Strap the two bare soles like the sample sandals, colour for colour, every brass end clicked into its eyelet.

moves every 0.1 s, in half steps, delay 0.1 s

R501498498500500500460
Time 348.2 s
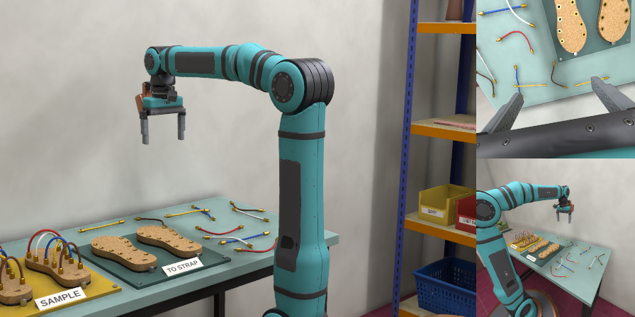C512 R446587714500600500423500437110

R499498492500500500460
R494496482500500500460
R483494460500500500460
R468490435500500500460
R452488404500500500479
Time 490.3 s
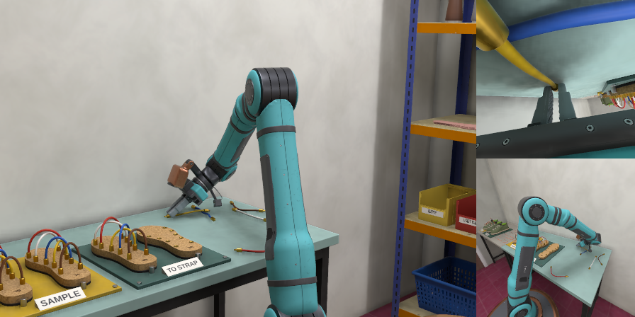C512 R445653748429562465544500410010

hold
R499494497
R499486497
R499472497
R501452498501500498500
R502420496504498491500
R502390492508494484500
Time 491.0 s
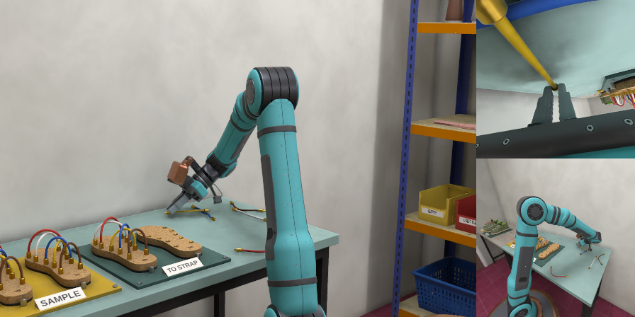C512 R445648748430563465545500411010

R502364474516478472500
R502354452524458463500
R504374420533436456500
R508404395540420454500
R510436378544412458500
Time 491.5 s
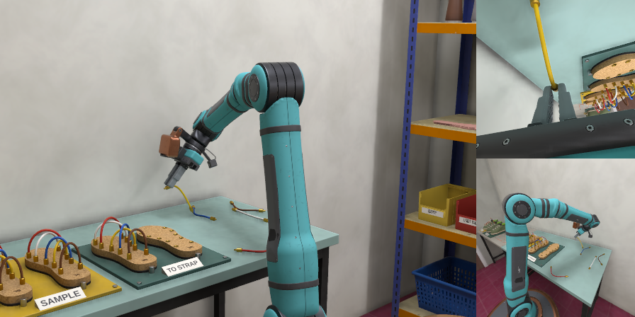C512 R445624739456581462567501426010

R509456371546406461500
R511470369549404468500
R510478365551404475500
R511482358554406482500
R511484350554410490500
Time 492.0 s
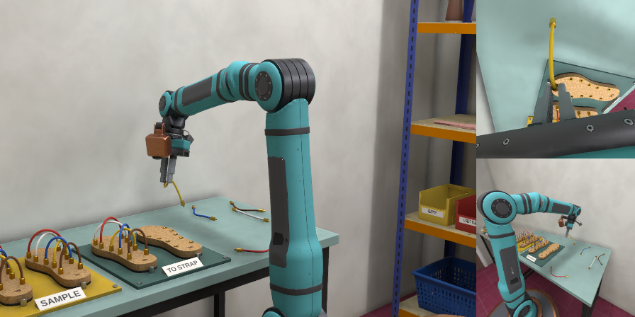C512 R447618711497598480599500485010

R510488348550424495500
R510496352546442500500
R510504368544464503500
R510516384544480504500
R508538408550492507500
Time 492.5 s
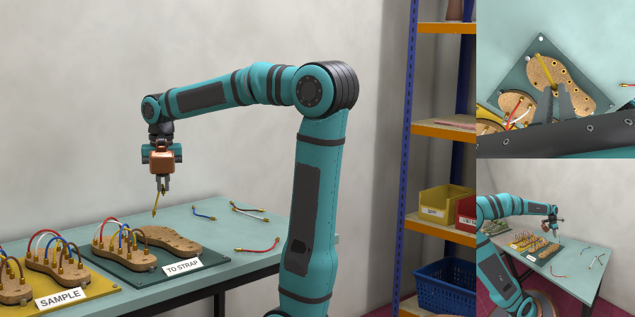C512 R449618687501600509599498516010

R509566429557496509500
R509596445567498511500
R512612451575498512500
R515596446567498513500
R520570436553496512500
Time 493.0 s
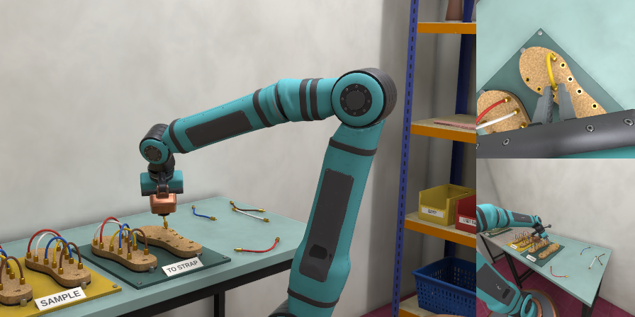C512 R451635676496587549599496515010

R522538439533496509500
R520520448
R514510464508500501500
R510506477
R506502487
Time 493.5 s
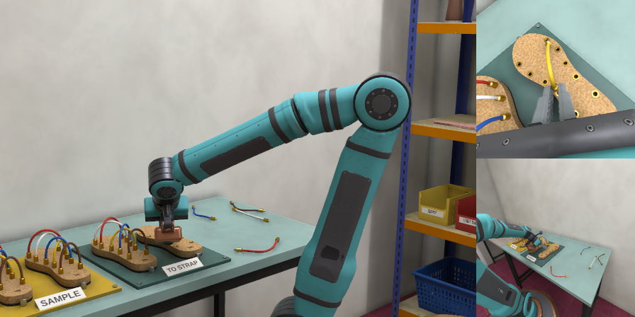C512 R454640667492578562599497516010

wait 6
R502498498
hold
hold
R502504500502500502500
R504508501504500503500
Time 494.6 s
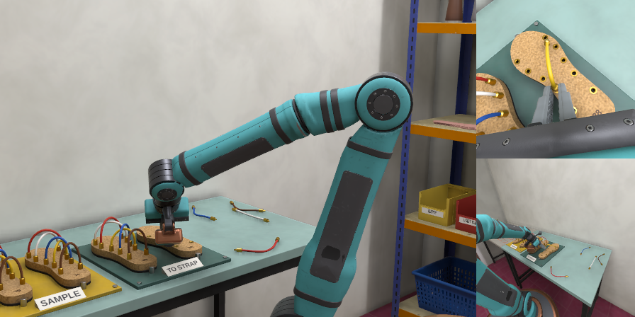C512 R454641666493578562599497516010

R504512501
R502514500
R502516500
R502518500
R502518500
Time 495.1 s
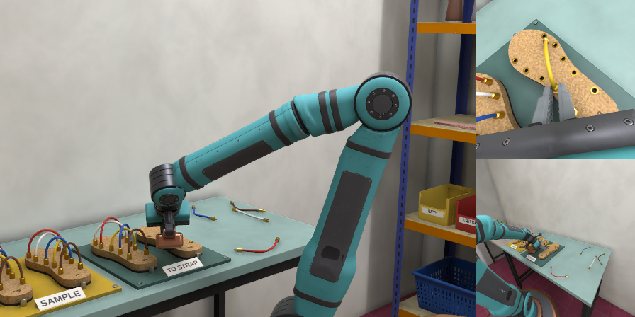C512 R454643667492577563599498516010

R502520500
R502522502
R502522502
R501522504
R501524504
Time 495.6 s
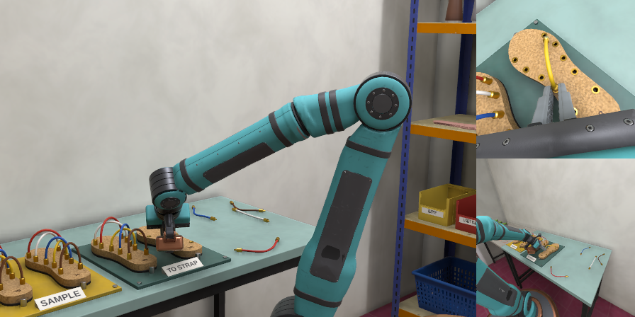C512 R454644666491576564599498516010

hold
R501526504
hold
R501526504
R501528504
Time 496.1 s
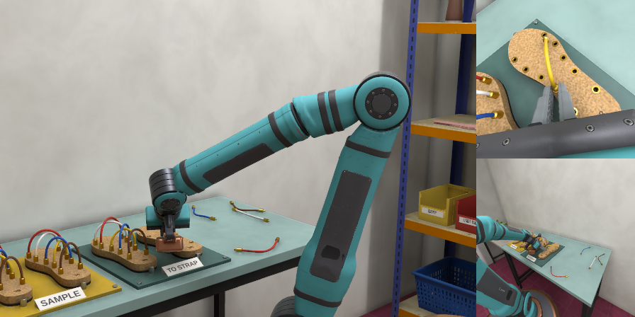C512 R454644666491576565599498516010

hold
hold
R501526504
hold
hold
hold
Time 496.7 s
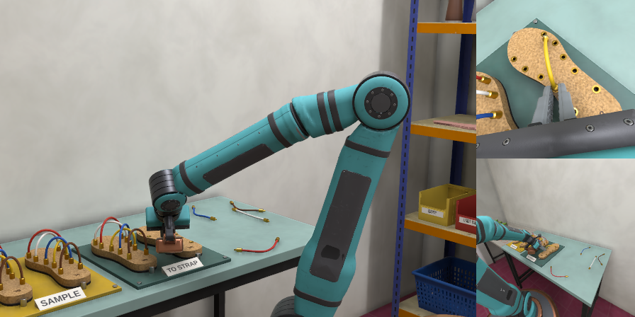C512 R454645666491576565599498516010

hold
R502514502
R502506502
R502500500
R502494500
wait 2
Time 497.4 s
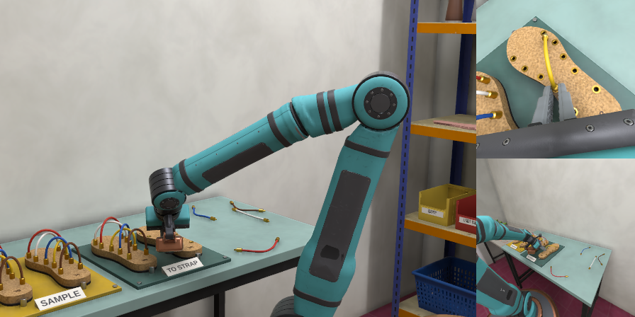C512 R454645666492577563599498516010

hold
R502494500502500500514
hold
hold
R502496498500500500500
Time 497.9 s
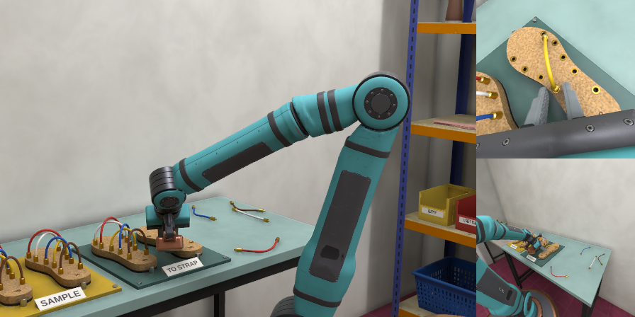C512 R454645667492577563599498516024

R500496498
R501494494498500500500
R501488492496500499500
R503474484488500498500
R504456478478504498500
R505442481466524498500
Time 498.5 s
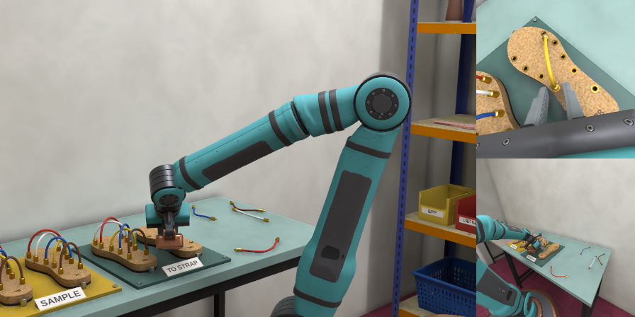C512 R454643665492579560599498516024

R502432486458548499500
R501436494455572502500
R498444498460588505500
R500454504464596509500
R499464510469600510500
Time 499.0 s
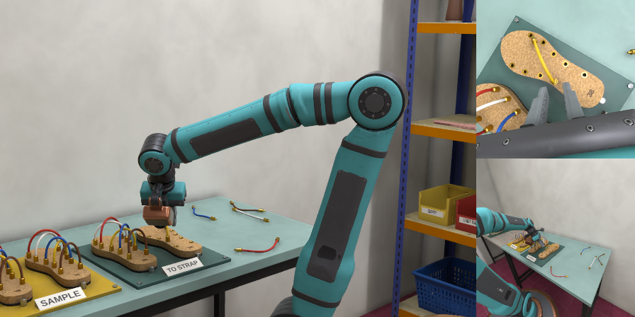C512 R455632664508592538598499480024

R498474517475602513500
R498482522478604514500
R496490525481604518500
R497494528485604520500
R496498527488604521500
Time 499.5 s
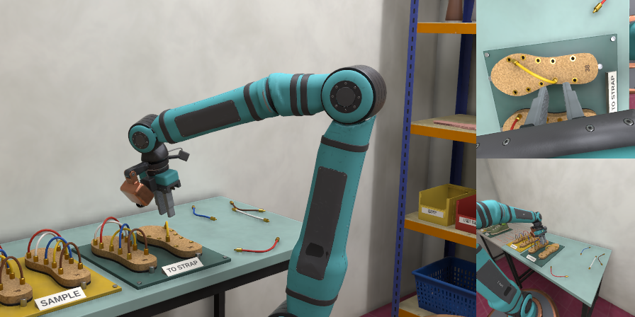C512 R454628667516598513565499424024

R497500528491602523500
R497502526494602524500
R498504527497602525500
R498506526500604525500
R497506528504604524500
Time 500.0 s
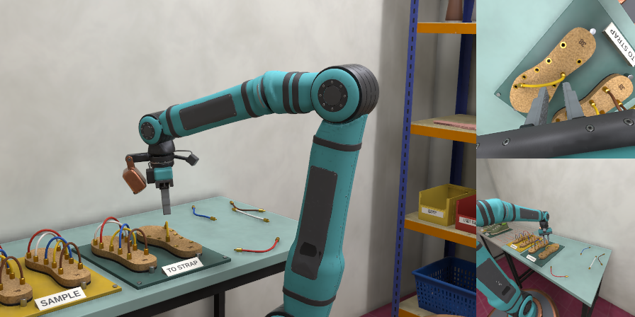C512 R453628672505600500502499400024

R497506528507604524500
R497506527510604523500
R497508530513604521500
R495508531516604519500
R495508535519602518500
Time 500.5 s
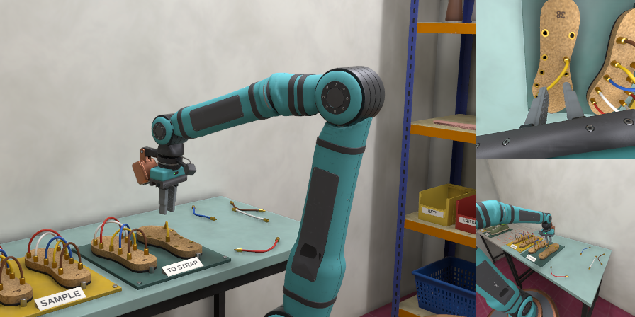C512 R453630678491599506439500421024

R494508538523598517500
R494512537524588512500
R496514536522572510500
R496516527519550507500
R497514518513530505500
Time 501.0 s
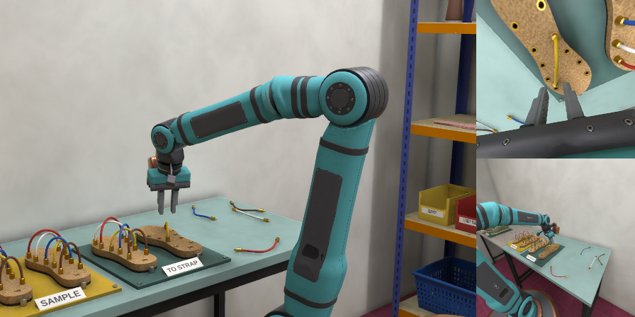C512 R451632685492596525405500468024

hold
hold
hold
R500500498502500500500
hold
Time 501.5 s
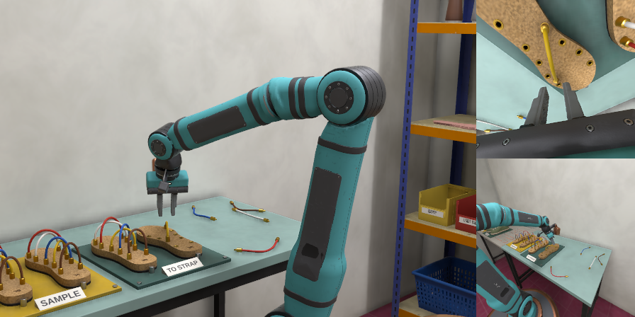C512 R451634687493595530403500477024

hold
hold
R500506498504500501500
R502514499512500503500
R501526502529502507500
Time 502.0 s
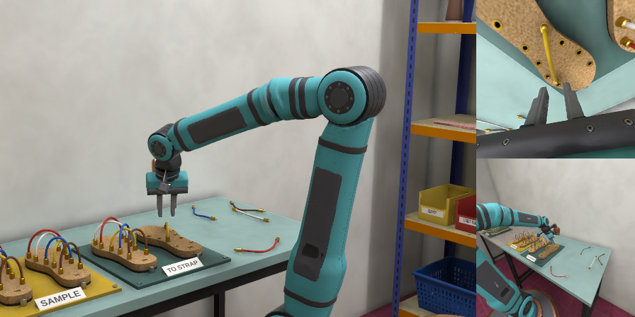C512 R451636687492594534403500477024

R500532508545504511500
R498538516551504512500
R495540521545504510500
R493536523531502509500
R494530519
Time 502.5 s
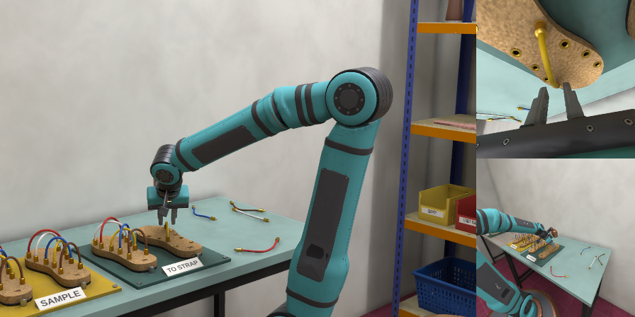C512 R450643690488581558402500480024

R497520514
R498510508
R499504504
R500500500500500500476
R502500500
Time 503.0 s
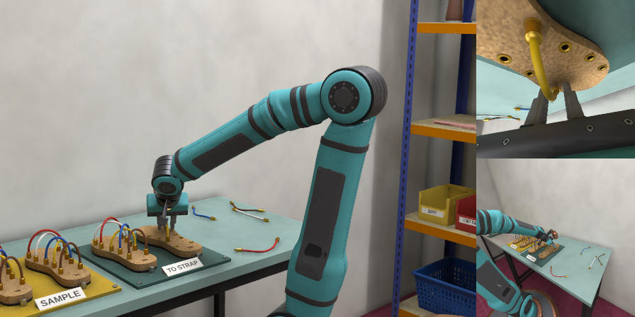C512 R450645692488580559402500480011

hold
hold
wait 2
R502494498498500500500
R503490496494500499500
R503480495484500497500
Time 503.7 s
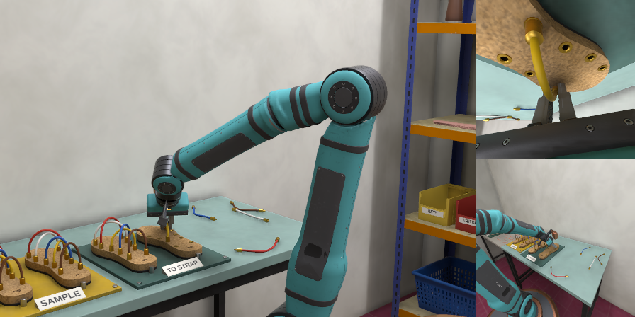C512 R450645692488580558402500480010

R504470491470502496500
R507462487453502492500
R512460482435504491500
R520466473417504488500
R528476462407502488500
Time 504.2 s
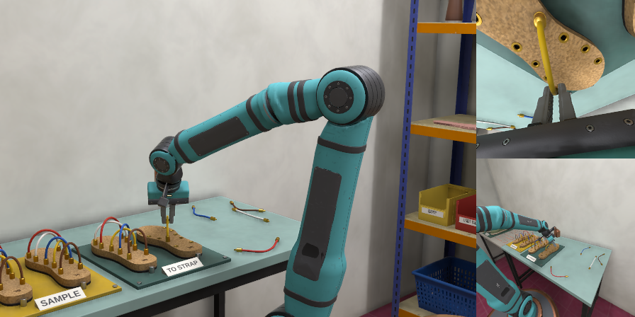C512 R452639690493594532402499482010

R534484455399500488500
R537490452400500491500
R528502464414498491500
R518514479434498495500
R510518489456498495500
